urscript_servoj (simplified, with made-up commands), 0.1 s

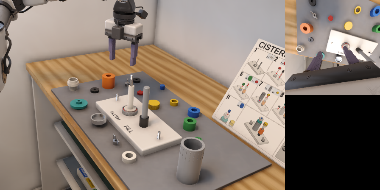R joints -70 103 77 111 73 97 109, 673 99 181, 0 0 -100, 48 -88 0, 68. Torso joints 597. Base. Camera 161 -782 595, 50 73 -47, 84 -53 7
servoj([-1.2295, 1.8040, 1.3386, 1.9303, 1.2659, 1.6961, 1.8960])
rq_move(98)
set_torso([0.597])
set_base([0.000, 0.000, 0.0000])

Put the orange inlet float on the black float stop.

servoj([-1.2952, 1.7688, 1.3875, 1.8711, 1.3230, 1.6804, 1.9921])
set_base([0.000, 0.000, -0.0002])
